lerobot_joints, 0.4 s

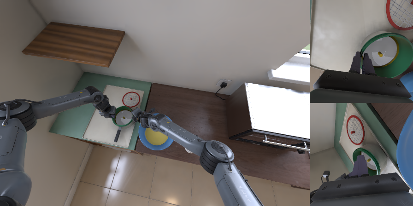R joints 51 -4 -94 60 -17 -23 -25, 492 240 126, 37 61 -70, -36 -60 -71, 0. L joints 61 55 -97 81 -56 -12 -47, 440 395 81, 0 0 -100, 32 -95 0, 12. Torso joints 555. Base. Camera 221 16 908, 43 12 -89, 26 -97 0
{"right_j1.pos": 50.9, "right_j2.pos": -4.0, "right_j3.pos": -94.0, "right_j4.pos": 60.2, "right_j5.pos": -17.3, "right_j6.pos": -22.6, "right_j7.pos": -24.5, "right_grip.pos": 0, "left_j1.pos": 60.8, "left_j2.pos": 54.6, "left_j3.pos": -97.3, "left_j4.pos": 81.1, "left_j5.pos": -56.3, "left_j6.pos": -11.9, "left_j7.pos": -47.1, "left_grip.pos": 12, "t1.pos": 554.8, "forward.pos": 0.0, "left.pos": 0.0, "turn_left.pos": 0.0}

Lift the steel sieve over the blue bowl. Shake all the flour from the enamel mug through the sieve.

{"right_j1.pos": 51.9, "right_j2.pos": -1.4, "right_j3.pos": -94.3, "right_j4.pos": 64.4, "right_j5.pos": -18.1, "right_j6.pos": -23.8, "right_j7.pos": -25.0, "right_grip.pos": 16, "left_j1.pos": 60.9, "left_j2.pos": 54.9, "left_j3.pos": -97.2, "left_j4.pos": 81.5, "left_j5.pos": -56.5, "left_j6.pos": -12.0, "left_j7.pos": -46.9, "left_grip.pos": 24, "t1.pos": 554.8, "forward.pos": 0.0, "left.pos": 0.0, "turn_left.pos": 0.0}
